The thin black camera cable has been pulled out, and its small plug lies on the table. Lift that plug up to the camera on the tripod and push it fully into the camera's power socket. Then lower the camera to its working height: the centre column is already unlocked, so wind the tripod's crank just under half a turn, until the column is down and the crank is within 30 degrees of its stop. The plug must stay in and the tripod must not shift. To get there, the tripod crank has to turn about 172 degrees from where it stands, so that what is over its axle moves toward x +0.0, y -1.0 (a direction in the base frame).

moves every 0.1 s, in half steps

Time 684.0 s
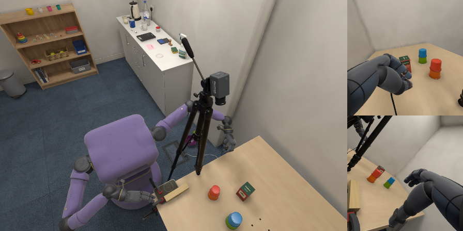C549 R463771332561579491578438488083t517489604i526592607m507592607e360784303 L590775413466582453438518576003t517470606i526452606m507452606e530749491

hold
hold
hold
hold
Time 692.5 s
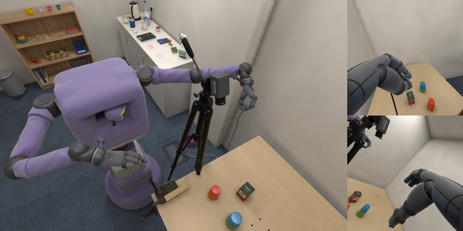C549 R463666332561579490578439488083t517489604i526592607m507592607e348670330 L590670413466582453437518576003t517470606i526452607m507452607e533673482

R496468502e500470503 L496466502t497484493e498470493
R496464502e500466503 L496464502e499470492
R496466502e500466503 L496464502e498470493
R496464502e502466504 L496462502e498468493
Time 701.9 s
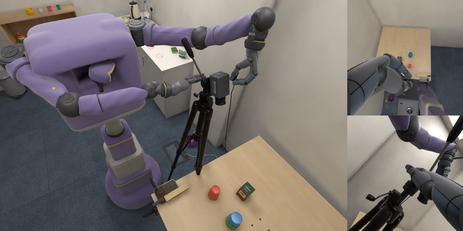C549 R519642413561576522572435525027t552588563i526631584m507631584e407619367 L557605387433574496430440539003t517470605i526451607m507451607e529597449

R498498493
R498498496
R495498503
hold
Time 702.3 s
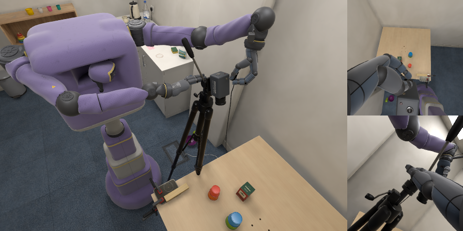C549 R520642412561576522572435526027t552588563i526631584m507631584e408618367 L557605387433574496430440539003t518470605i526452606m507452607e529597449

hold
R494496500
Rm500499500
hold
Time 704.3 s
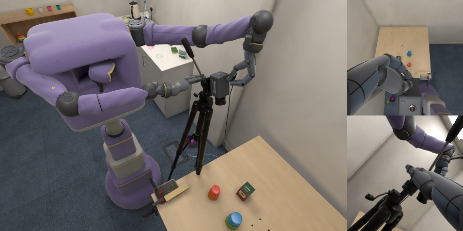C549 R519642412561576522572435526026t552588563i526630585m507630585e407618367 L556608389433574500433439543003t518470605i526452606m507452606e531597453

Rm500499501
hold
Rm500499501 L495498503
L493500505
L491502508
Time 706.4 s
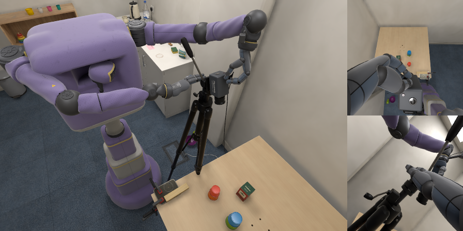C549 R520642412562576522570435529026t552588563i526629585m507629585e408616367 L554609394434575499433441544001t520466604i526450607m507450607e533598462

R495496503
R496496502503502503500 L494498500
Rm500500499
hold
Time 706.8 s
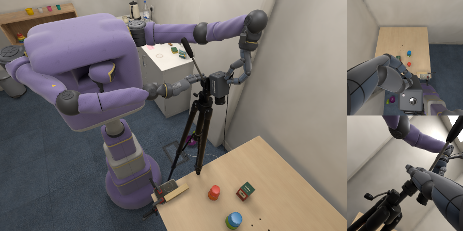C549 R520642412561576522570435529026t552588563i526630585m507630585e408617367 L554609393433575499433441544001t521467605i526450607m507450607e532598462

hold
R493498502 L494498500
R492498503 L496496499
R493498505 L497496497
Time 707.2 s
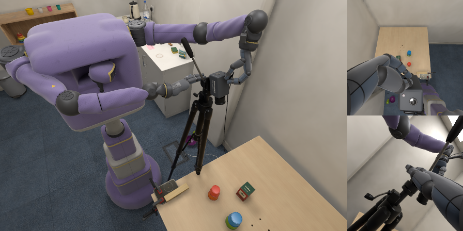C549 R520642412561576522571435528026t552588563i526630585m507630585e408617366 L554609393433575499433440544001t521467605i526450607m507450607e532598461

R493498505 L498494496
R492498506 L497494495
L497494495
R495496503
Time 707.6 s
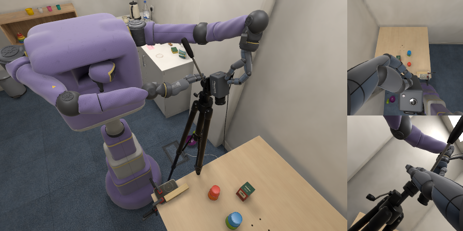C549 R519642413561576522571435528026t552588563i526630585m507630585e408618367 L554609393433574499433440544001t520467605i526451607m507451607e532597460

Li500512494
L497494497t499485493
hold
hold
hold
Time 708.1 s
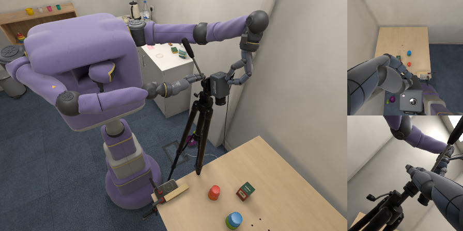C549 R519642413561576522571435528026t552588563i526630585m507630585e408618367 L555609392433574500433440544001t520467604i526451607m507451607e532597460

hold
R481498497 Lt499489496i500509496m500505498
R467498492 Lt500496499i500503499m500502499
R452498485 Lt500501500i500499500m500499500
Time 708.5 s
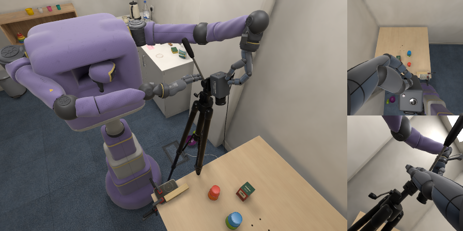C549 R516642412561576522571435528026t552588563i526630585m507630585e405620364 L555609392433574499433440544002t521468605i526450607m507450607e532597460

R442498479 Lt500503500i500497500m500497500
R437494466500502500500 L495492496t500505500i500495500m500495500
R436490458500506500500 L497492497t498515500i500488499m500486499
R441486449502510501500 L501490498t497512501m500487499
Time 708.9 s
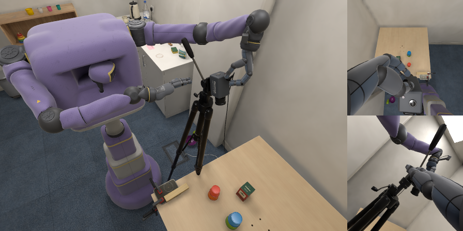C549 R502641403562576520571435525026t552588563i526630585m507630585e394626354 L555608391433575499433440544022t520478605i526440607m507440607e532597459

R448482444500512503500 L507486501m500491499
R452480440500512503500 L514476502m500498500
R455480439500512503500 L521470503498500499500t499501500
R453480438500514503500 L526470507494494495500
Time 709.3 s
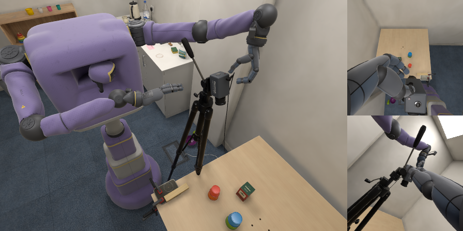C549 R493637389562577514575436518026t552588563i526630585m507630585e382626346 L560603391434575498432441544031t518483606i526436606m507436606e531593455

R452480440502514501500 L532476512487488491500
R452478440502512501500 L549494526481484489500
R453480438500512503500 L568514541476480485500
R456478441500514503500 L574534546476480485500
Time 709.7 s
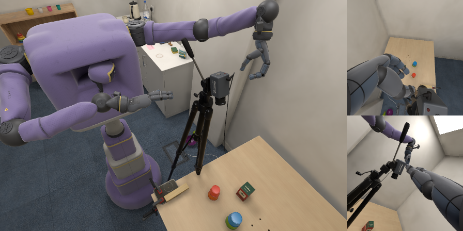C549 R483633375562578508577437510026t552588563i526630585m507630585e370624339 L573604397443579478421455542031t517483606i526436606m507436606e532594462

R456480441500514503500 L568550546478480486500
R456482443499512502500 L551570539478482486500
R461484450500510500500 L532586533479482487500e499546589
R469486462502508501500 L515594529481484489500
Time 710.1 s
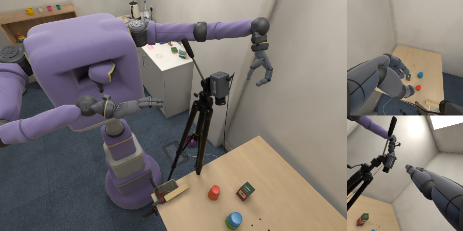C549 R475630363562579503579438503026t552588563i526630585m507630585e360621335 L585621404455579459412469537031t517483606i526436606m507436606e533604479

R477488475 L502598525482486490500
R486494488500502500500 L499602526484488491500
L499600523484488491500
R497498500 L500600521484486491500
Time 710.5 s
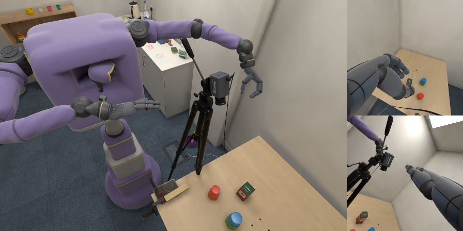C549 R473629360561579502579438501026t552588563i526630585m507630585e357620335 L586644409465576446407480531031t517483606i526436606m507436606e530608496

L500602521484486491500
L499602523484486491500
L499600523485486490500
L496594526484486488500
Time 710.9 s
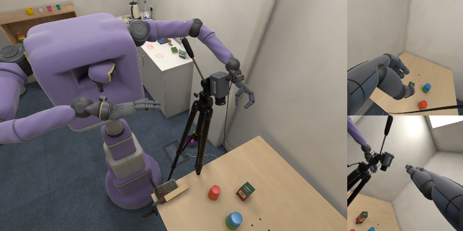C549 R473629360561579502579439501026t552588563i526630585m507630585e357619335 L587667414476571434403490523031t517483606i526436606m507436606e528609502

L492588525482486490500
L486564528484486491500
L482536530488488492500
L479520527489490491500e494502513
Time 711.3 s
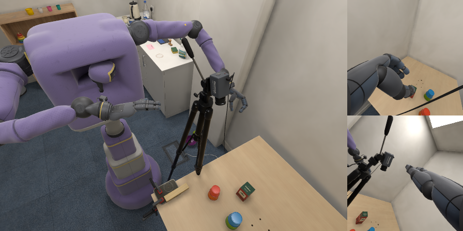C549 R473629360561579502579439501026t552588563i526630585m507630585e357619335 L584680419488565425401498515031t517483606i526436606m507436606e527612503

L476516524488490492500e494506510
L467512532487488491500
L450504549479484487500
L438496560475480486500
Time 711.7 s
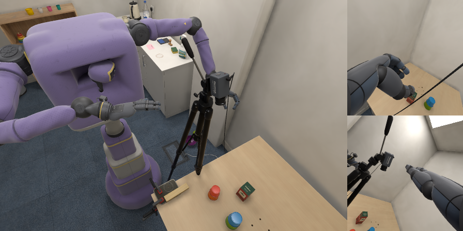C549 R473629360561579502579439501026t552588563i526630585m507630585e357619335 L576682427501555416400508504031t517483606i526436606m507436606e525609507

L432488563475478483500
L431486562475478483500
L431486562475478483500
L432486560475478483500
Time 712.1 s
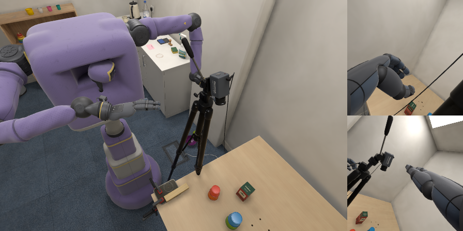C549 R473629360561579502579439501026t552588563i526630585m507630585e357619335 L564679439519539410402517487031t517483606i526436606m507436606e525605508

L430488559473478485500
L424484548473480485500
L413474530475480483500
L406466508476482485500
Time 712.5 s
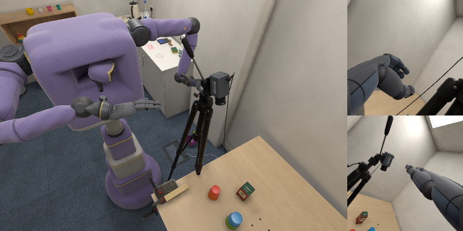C549 R473629360561579502579439501026t552588563i526630585m507630585e357619335 L548675450537519409408524468031t517483606i526436606m507436606e524611509

L404460483481486489500
L408458468484488491500
L422460464487490491500
L435466468491494492500
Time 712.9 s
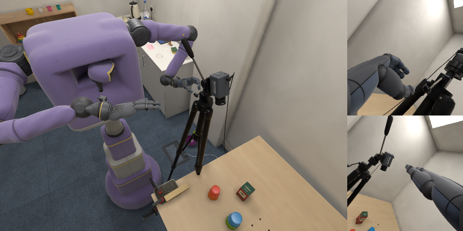C549 R473629360561579502579439501026t552588563i526630585m507630585e357619335 L528666444548504412415526455031t517483606i526436606m507436606e522622509

L450474478492496493500
L466482487
L484490494
L494496498497500500500
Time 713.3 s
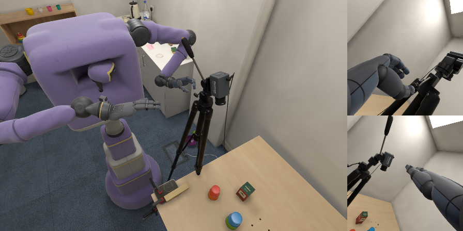C549 R473629360561579502579439501026t552588563i526630585m507630585e357619335 L523663441549501413416526453031t517483606i526436606m507436606e520627509

hold
hold
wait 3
L499498502
hold
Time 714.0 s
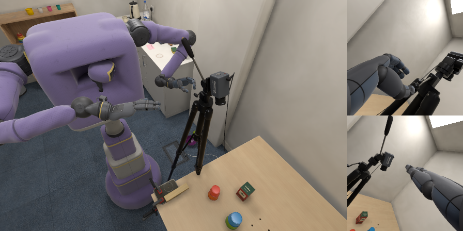C549 R473629360561579502579439501026t552588563i526630585m507630585e357619335 L523663441549500413416526452031t517483606i526436606m507436606e520628509

L497496500
hold
hold
L500498494
L505498488
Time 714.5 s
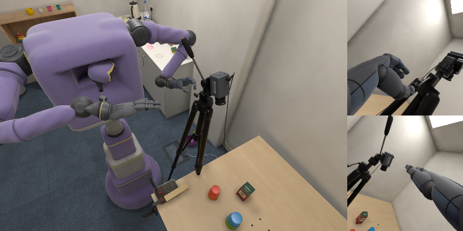C549 R473629360561579502579439501026t552588563i526630585m507630585e357619335 L523663441549500413416526452031t517483606i526436606m507436606e520628509

L509500481
L514500475
L516500472
L514498472
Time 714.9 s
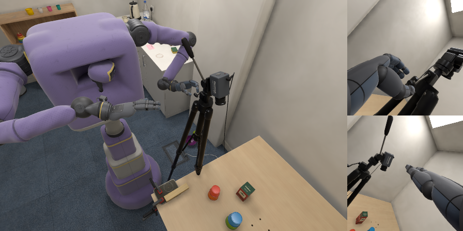C549 R473629360561579502579439501026t552588563i526630585m507630585e357619335 L527664435549500413416526452031t517483606i526436606m507436606e520629507

L510500477
L506498484
L502496491
hold
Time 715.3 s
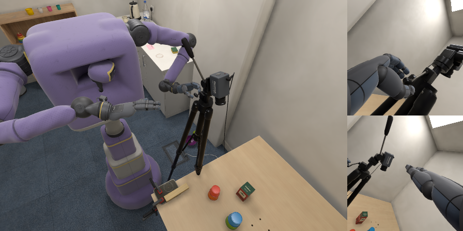C549 R473629360561579502579439501026t552588563i526630585m507630585e357619335 L529664431549500413416526452031t517483606i526436606m507436606e521630506

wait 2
Lt499495500i500505500m500505500
hold
Lt500495500i500505500m500505500
Lt500496500i500505500m500505500
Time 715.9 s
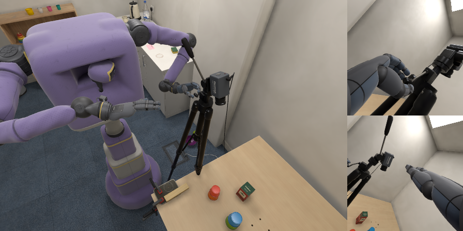C549 R473629360561579502579439501026t552588563i526630585m507630585e357619335 L529664431549500413416526452021t517478606i526441606m507441606e521630506

Lt500496500i500505500m500505500
Lt500496500i500505500m500505500
Lt500501500i500505500m500505500
Lt500501500i500505500m500505500
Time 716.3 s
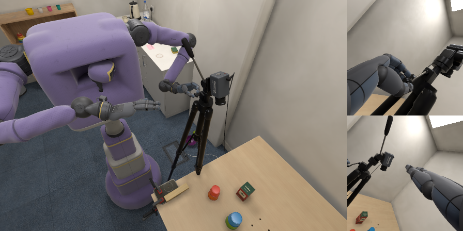C549 R473629360561579502579439501026t552588563i526630585m507630585e357619335 L529664431549500413416526452013t517476606i526447606m507447606e521630506

Li500505500m500505500
Li500505500m500503500
Li500505500m500499500
Lt500498500i500502500m500501500
Lt501487497i500507497m500504498
Lt502477492i500514492m500508496
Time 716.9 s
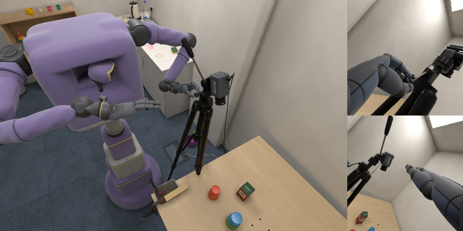C549 R473629360561579502579439501026t552588563i526630585m507630585e357619335 L529664431549500413416526452008t517475606i526451607m507451607e521630506

Lt503471487i500519488m500511494
Lt503472488
Lt502478491i500515492m500509496
Lt502481493i500513493m500508497
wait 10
L497496503502500494500
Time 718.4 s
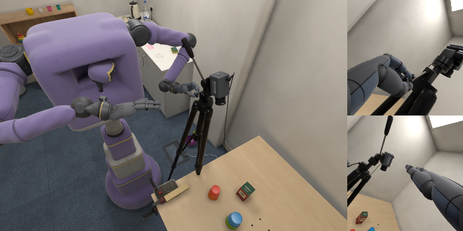C549 R473629360561579502579439501026t552588563i526630585m507630585e357619335 L529664431549500413416526452006t517473605i526452606m507452606e520630506

L500496506508500488500
L505496507513500479500
L508494509515500471500t501477491i500515492
L511494512518500468500t501474490i500517491m500509496
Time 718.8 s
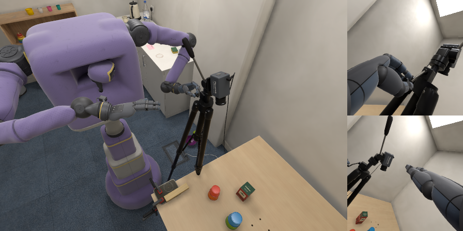C549 R473629360561579502579438501026t552588563i526630585m507630585e357619335 L531664432549500413421542455006t518474605i526453606m507453606e521630506

L511492512518500468500t502472487i500518489m500510495
L509490511518500468500
L509490511519500466500
L509488511519500466500t501472488i500518490
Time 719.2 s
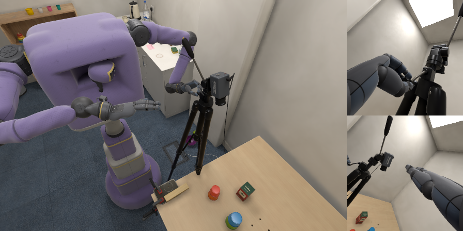C549 R473629360561579502579439501026t552588563i526630585m507630585e357619335 L533663433549500413432563462005t518474605i526453606m507453606e521628507

L508488509518500468500
L508486509519500469500
L508486509519500469500
L506486508518500468500
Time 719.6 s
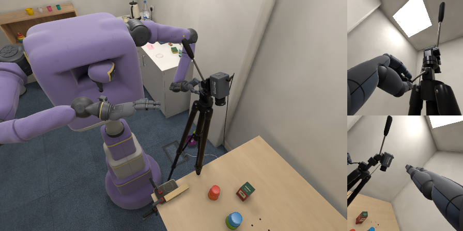C549 R473629360561579502579439501026t552588563i526630585m507630585e357619335 L536661435549501413450582472005t517474605i526453606m507453606e522624507

L505486507518500468500
L505484507518500468500
L505484507519500469500
L503484505519500469500
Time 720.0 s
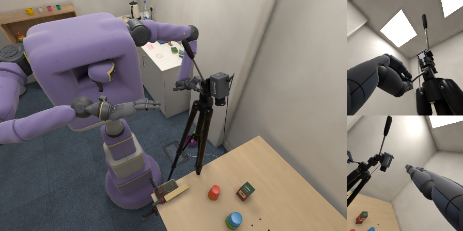C549 R473629360561579502579439501026t552588563i526630585m507630585e357619335 L538659436549500413472595484005t517474605i526453606m507453606e523620508

L502482507516500469500
L502482507516500469500
L502482504518500468500
L499482504519500469500
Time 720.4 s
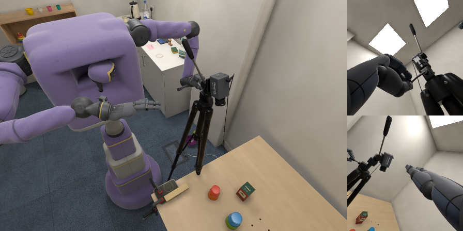C549 R473629360561579502579439501026t552588563i526630585m507630585e357619335 L539656436550500413496600498005t517474605i526453606m507453606e524614508

L499480504519500469500
L499480504518500468500
L497480503518502468500
L496480502518500468500
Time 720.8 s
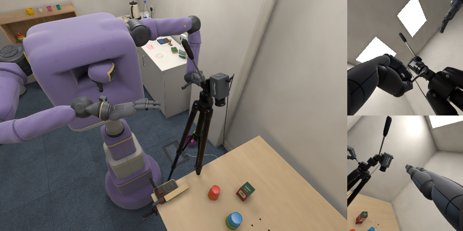C549 R473629360561579502579439501026t552588563i526630585m507630585e357619335 L539652437549500413523596513005t517474605i526453606m507453606e524607509

L496482502518500468500
L494482500519500469500
L494480500519500469500
L492480501518500468500e495464506
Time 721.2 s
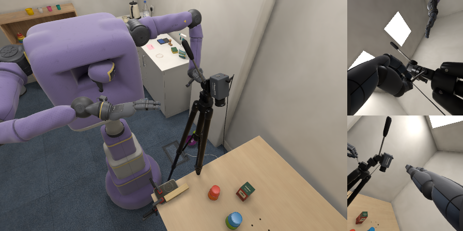C549 R473629360561579502579439501026t552588563i526630585m507630585e357619335 L539649436549501413543587525005t517474605i526453606m507453606e525599509

L490482499518500468500
L490482499518500468500
L490482499519500469500
L489482498519500469500
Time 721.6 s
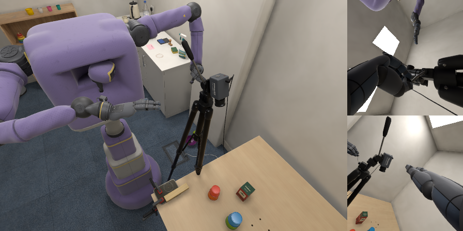C549 R473629360561579502579439501026t552588563i526630585m507630585e357619335 L538646436550501413564567537005t517474605i526453606m507453606e523591510

L489482498516502469500
L489484498516502469500
L487484497518500468500
L485484495518500468500
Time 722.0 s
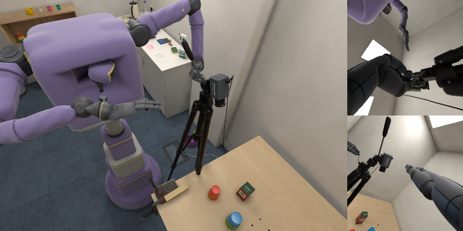C549 R473629360561579502579439501026t552588563i526630585m507630585e357619335 L536643435549500413578544544005t518473605i526453606m507453606e521583509

L485486495519500469500
L485486495519500469500
L484486494518500468500
L483488496518500468500
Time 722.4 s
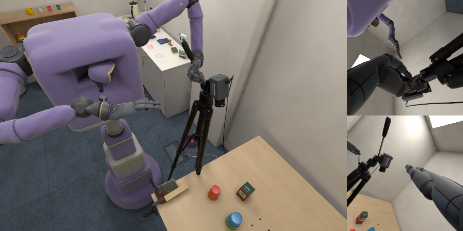C549 R473629360561579502579439501026t552588563i526630585m507630585e357619335 L533641433549500413586518549005t518473605i526453606m507453606e518574509

L483490496518500470500t500472488
L487492497513500476500
L489494498507500485500
L492494501504500493500
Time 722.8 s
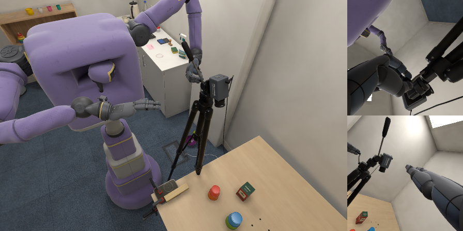C549 R473629360561579502579439501026t552588563i526630585m507630585e357619335 L532641432550500413587498550005t518473605i526453606m507453606e516569508

hold
hold
L496496502
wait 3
Lt499483494i500511494m500506497
Lt500497499i500502499m500501499
Lt500502500i500498500m500498500
